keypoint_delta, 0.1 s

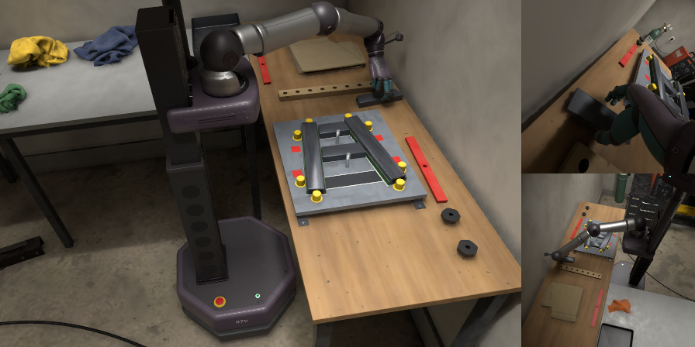R 411 925 1375, -1 100 0, 24 0 -97, 65, tips 15 7 125, 24 87 125, 6 87 125, -10 40 66, -22 39 59. Base. Camera 1804, -4 70 72, 100 6 0

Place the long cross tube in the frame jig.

R500514500502501496500501505t500500500i500500501m500500501r500500499l500500500 B500500500
